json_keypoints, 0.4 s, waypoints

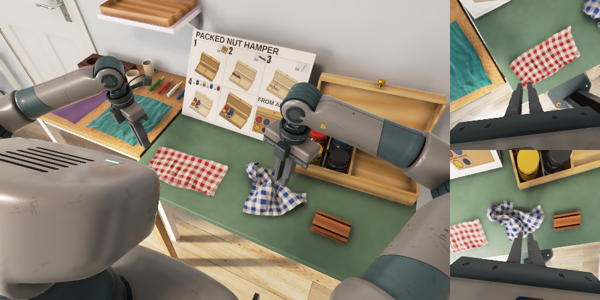R 511 -124 913, -3 6 -100, -45 -89 -4, 14. L 533 322 897, 2 -9 -100, -44 -89 7, 14. Base. Camera 28 -169 1569, 61 26 -75, 33 -94 -5
{"right": {"points": [514.2, -131.5, 1033.0, 518.6, -109.4, 913.9, 503.2, -139.5, 912.6]}, "left": {"points": [530.8, 333.1, 1016.6, 525.7, 307.4, 898.3, 540.6, 337.5, 895.9]}, "base": [0.0, 0.0, 0.000]}

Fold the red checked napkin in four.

{"right": {"points": [524.7, -195.0, 1038.4, 526.0, -177.8, 918.4, 522.4, -211.4, 918.3]}, "left": {"points": [546.8, 326.2, 1006.4, 546.1, 304.4, 887.2, 548.7, 338.0, 885.8]}, "base": [0.0, -0.1, 0.000]}
